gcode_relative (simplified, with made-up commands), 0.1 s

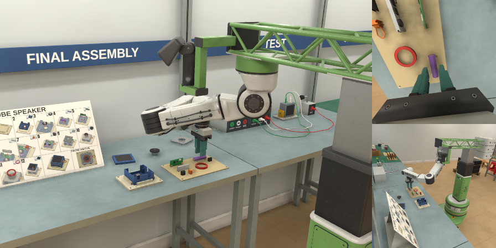R 724 -81 46, 0 0 -100, 100 -2 0, 27. Base. Camera -605 937 732, 78 -55 -31, -57 -82 3

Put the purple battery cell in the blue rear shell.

G91 G1 X-0.5 Y0.9 Z-4.2 A-0.4 B-0.3 C0.0 S27.0
